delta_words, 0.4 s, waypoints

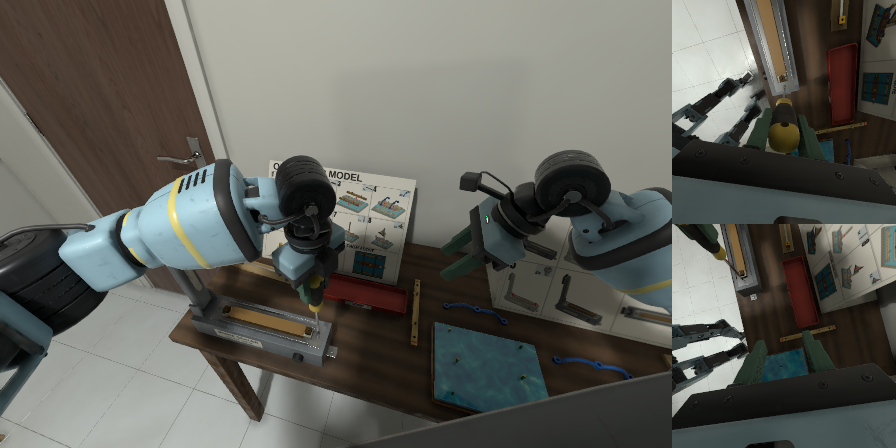R 205 370 324, -44 88 14, 30 -1 95, 50. L -38 402 288, 1 100 -1, 67 0 74, 33. Base. Head -10 41. Camera 641, 0 66 76, 100 0 0

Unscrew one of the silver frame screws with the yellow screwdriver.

R down 1 tipaway 0 L left 3 tipaway 1 cw 53 close 33 B500500500 E500500
